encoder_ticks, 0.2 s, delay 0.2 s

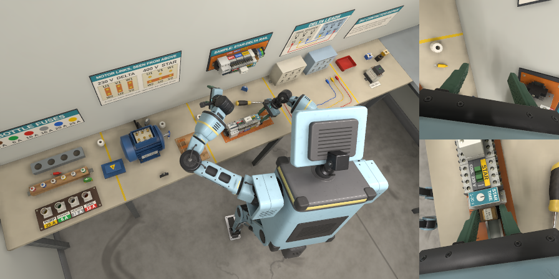R joints 92 8 -84 51 -77 71 -70, 571 20 63, -16 48 -87, 95 30 -1, 39. L joints 99 61 -68 106 -131 77 130, 612 380 295, 72 16 -67, 69 -13 71, 75. Torso joints 464. Base. Camera -168 680 1560, 37 -19 -91, -15 -98 14
3099,2137,1097,2633,1172,2857,1248,39,3174,2746,1276,3257,563,2919,3531,75,464,0,0,2048

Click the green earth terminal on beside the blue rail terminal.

3121,2171,1107,2666,1182,2881,1255,39,3173,2746,1276,3257,562,2918,3532,75,464,0,0,2048
